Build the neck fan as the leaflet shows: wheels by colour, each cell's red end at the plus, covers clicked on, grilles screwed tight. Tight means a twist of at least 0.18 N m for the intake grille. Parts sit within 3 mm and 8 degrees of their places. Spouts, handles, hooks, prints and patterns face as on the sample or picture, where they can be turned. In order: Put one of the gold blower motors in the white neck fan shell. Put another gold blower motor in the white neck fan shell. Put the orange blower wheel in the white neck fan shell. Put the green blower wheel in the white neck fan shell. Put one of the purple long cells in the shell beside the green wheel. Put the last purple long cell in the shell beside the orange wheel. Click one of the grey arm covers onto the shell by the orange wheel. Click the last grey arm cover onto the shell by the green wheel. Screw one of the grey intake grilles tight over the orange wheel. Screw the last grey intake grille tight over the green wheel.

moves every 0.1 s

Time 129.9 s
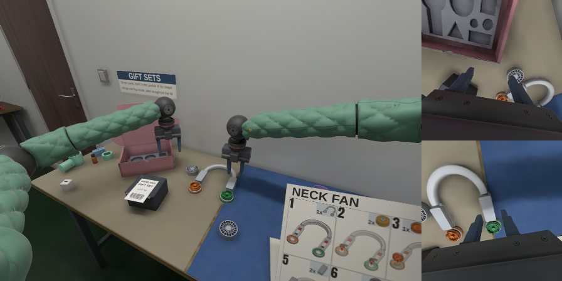C527 R528618404500600500593500464041e618529323 L455612433500600499596500529076e355573354

R532470503 L553520495501487500500e535515527
R531482502 L550522495500488500500e533514524
R525490502 L543525496500487500500
R517495501 L532524497500487500500
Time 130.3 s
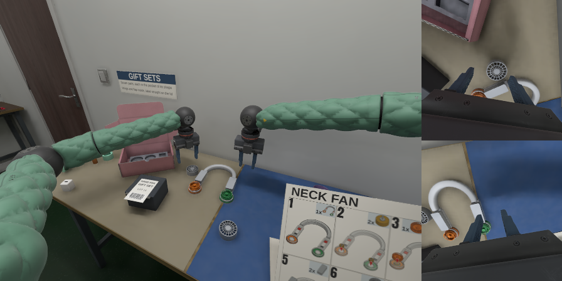C527 R539611405500600500593500464041e625526318 L474622431499600500589501546076e367579363

R508497500 L518520497500489500500
L508515498501491499500
L502507499501495499500
hold
